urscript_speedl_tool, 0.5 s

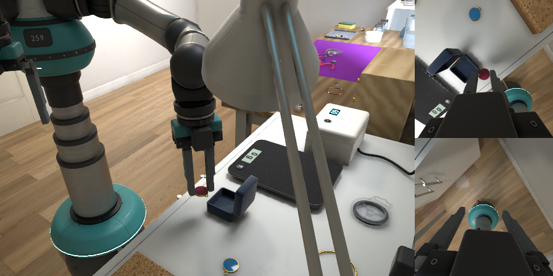R -362 269 525, 0 100 0, -99 0 -17, 80. L -24 388 461, 2 100 -8, -95 0 -30, 25. Camera 457, -1 52 85, 100 3 0

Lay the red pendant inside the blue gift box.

speedl(in_tool([0.000, 0.000, 0.000, 0.00, 0.00, 0.00]), a=5) # right
rq_move(0) # right
speedl(in_tool([-0.008, -0.076, 0.000, -0.03, 0.00, 0.21]), a=5) # left
rq_move(194) # left
